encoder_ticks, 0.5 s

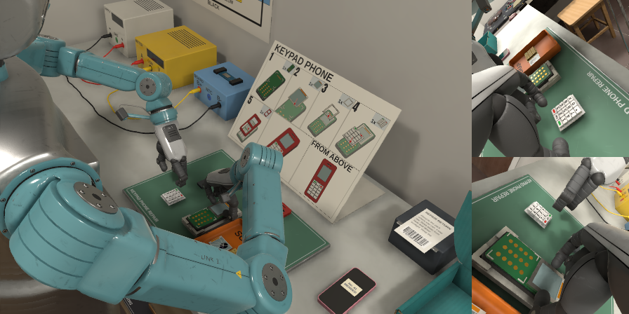R joints 51 17 -58 87 69 -72 -38, 436 6 30, -4 -2 -100, -1 100 -2, 22, tips 16 20 107, 17 71 108, 6 45 63. L joints 60 51 -74 109 91 -57 -41, 386 138 54, -6 0 -100, -1 100 0, 32, tips 16 -15 108, 16 -79 109, 6 -44 74. Torso joints 323. Base. Camera -11 -621 789, 48 62 -62, 81 -59 4
2626,2242,1390,3039,2831,1231,1615,22,16,20,107,17,71,108,6,45,63,2730,2627,1210,3291,3080,1397,1580,32,16,-15,108,16,-79,109,6,-44,74,323,0,0,2048

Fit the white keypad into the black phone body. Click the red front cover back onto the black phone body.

2631,2244,1393,3049,2833,1223,1624,34,14,10,113,15,82,112,6,44,69,2702,2600,1176,3322,2971,1456,1642,32,16,-14,108,16,-79,109,6,-44,74,323,0,0,2048
